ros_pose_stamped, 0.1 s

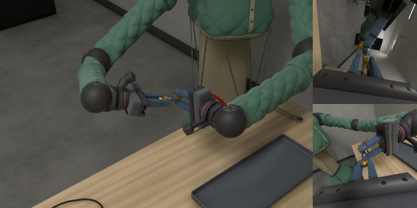R 806 -375 987, -27 91 -32, 96 29 1, 15. L 793 -330 988, -80 -59 -15, -14 -6 99, 27. Camera 1721 -398 1663, -80 0 -60, 4 100 -5
right_pose: {position: {x: 0.8059, y: -0.3752, z: 0.9875}, orientation: {x: -0.483, y: -0.654, z: -0.351, w: 0.464}}
right_gripper: {position: 0.0153}
left_pose: {position: {x: 0.7930, y: -0.3297, z: 0.9884}, orientation: {x: 0.669, y: -0.354, z: -0.284, w: 0.588}}
left_gripper: {position: 0.0270}

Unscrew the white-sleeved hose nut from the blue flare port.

right_pose: {position: {x: 0.8057, y: -0.3753, z: 0.9881}, orientation: {x: -0.483, y: -0.653, z: -0.352, w: 0.465}}
right_gripper: {position: 0.0001}
left_pose: {position: {x: 0.7925, y: -0.3306, z: 0.9882}, orientation: {x: 0.724, y: -0.415, z: -0.209, w: 0.510}}
